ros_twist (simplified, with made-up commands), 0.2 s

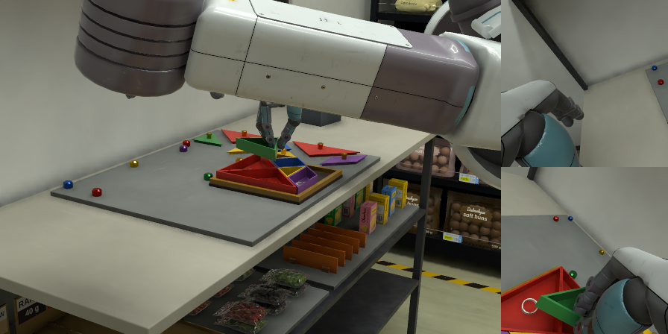R 481 -546 111, 8 0 -100, 100 3 8, 0, tips 21 48 153, 33 65 155, 9 66 154. L 597 -63 325, -1 0 -100, -100 0 1, 119, tips 22 14 152, 30 -130 154, 6 -130 154. Camera 280 1070 549, 15 -94 -30, -99 -17 2

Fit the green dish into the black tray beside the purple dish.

right_twist: {linear: {x: -0.233, y: -0.034, z: -0.010}, angular: {x: 0.01, y: -0.05, z: -0.71}}
right_gripper: {position: 0.000}
right_thumb: {thumb_x: 0.000, thumb_y: 0.000, thumb_z: 0.000}
right_index: {index_x: 0.000, index_y: 0.000, index_z: 0.000}
right_middle: {middle_x: 0.000, middle_y: 0.000, middle_z: 0.000}
left_twist: {linear: {x: 0.000, y: 0.001, z: 0.000}, angular: {x: 0.00, y: 0.00, z: 0.00}}
left_gripper: {position: 0.119}
left_thumb: {thumb_x: 0.000, thumb_y: 0.000, thumb_z: 0.000}
left_index: {index_x: 0.000, index_y: 0.000, index_z: 0.000}
left_middle: {middle_x: 0.000, middle_y: 0.000, middle_z: 0.000}
